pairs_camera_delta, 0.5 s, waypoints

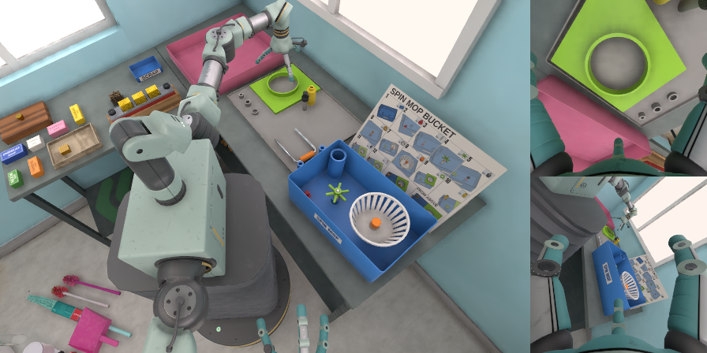R 64 303 622, -7 -82 57, 89 -31 -34, 142, tips 0 -82 147, 71 41 147, -71 41 147. L 75 -479 1275, 8 51 85, 31 80 -51, 142, tips 0 108 129, 93 -54 131, -95 -55 130. Base. Camera 984, -8 -51 -86

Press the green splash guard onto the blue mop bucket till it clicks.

R: position x=+0 y=+0 z=+0 | L: position x=+2 y=+10 z=+17 thumb thumb_x=+0 thumb_y=-12 thumb_z=+8 index index_x=-13 index_y=+7 index_z=+9 middle middle_x=+11 middle_y=+7 middle_z=+7 | base forward=+0 left=+0 turn_left=+0.0
